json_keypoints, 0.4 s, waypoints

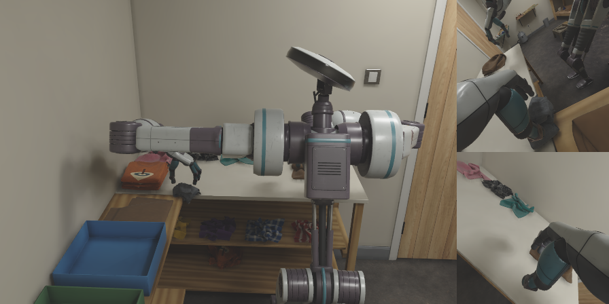R 525 39 976, 0 0 -100, 98 21 0, 70, tips 21 13 153, 30 103 154, 6 104 154. L 470 561 879, -2 1 -100, -4 100 1, 80, tips 21 -8 153, 30 -108 155, 6 -108 154. Base. Camera -1295 239 1815, 91 6 -41, 6 -100 0
{"right": {"points": [524.5, 38.4, 1095.6, 480.6, 29.2, 975.5, 568.9, 47.8, 975.7], "thumb": [21.3, 12.8, 153.0], "index": [29.6, 103.3, 154.2], "middle": [5.7, 103.5, 154.5]}, "left": {"points": [472.5, 560.3, 998.9, 468.6, 611.4, 879.3, 472.4, 511.2, 878.5], "thumb": [21.3, -7.5, 153.0], "index": [29.7, -108.1, 154.8], "middle": [5.9, -108.2, 154.3]}, "base": [0.0, 0.0, 0.000]}

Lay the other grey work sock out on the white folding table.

{"right": {"points": [524.5, 38.3, 1095.9, 480.5, 29.1, 975.8, 569.1, 47.7, 976.0], "thumb": [21.2, 12.2, 153.0], "index": [29.6, 103.8, 154.3], "middle": [5.8, 103.7, 154.1]}, "left": {"points": [472.3, 559.3, 975.9, 468.5, 610.2, 856.3, 472.3, 510.2, 855.5], "thumb": [21.5, -7.3, 152.9], "index": [29.7, -107.8, 154.8], "middle": [6.0, -107.8, 154.3]}}
